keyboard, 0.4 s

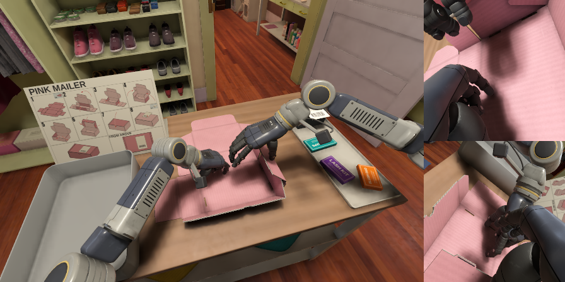R 98 460 347, -13 99 -2, -97 -14 -21, 96, tips 15 -14 122, 21 104 125, 4 105 125, -13 104 122, -28 102 104. L -20 569 359, -1 100 0, -84 0 -54, 47, tips 15 -4 123, 15 -89 123, 6 -44 74, -10 -40 66, -22 -39 60. Base. Camera 584, -4 73 68, 100 5 0

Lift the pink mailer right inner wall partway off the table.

R> d2 r44 w3 q1 l1 x12 thumb 0 7 1 index 0 -1 1 middle 0 -2 1 L> a1 r24 s6 q1 x17 thumb 0 -5 -12 index 1 6 -6 B 0 0 -0.1
